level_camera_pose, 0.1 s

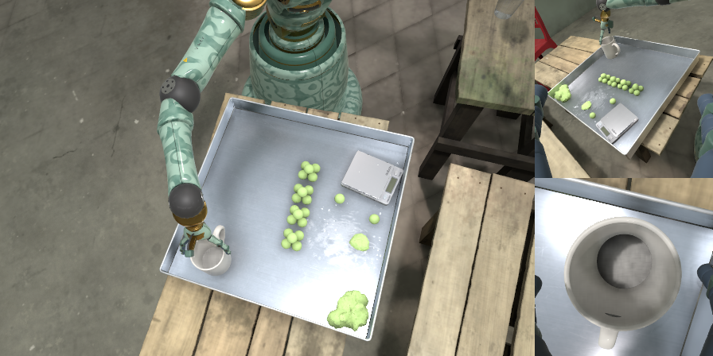R -235 866 189, -2 93 -37, -100 -1 3, 83, tips 0 -53 93, 0 47 96. L 328 571 611, -86 28 -43, -33 33 88, 83, tips 0 50 96, 0 -49 97. Camera 982, -10 92 38, 99 11 0
R441717297498593463400499503083t500500500i500500500 L582643403414528457467533588083t500500500i500500500

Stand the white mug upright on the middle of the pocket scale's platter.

R441721297i500506498
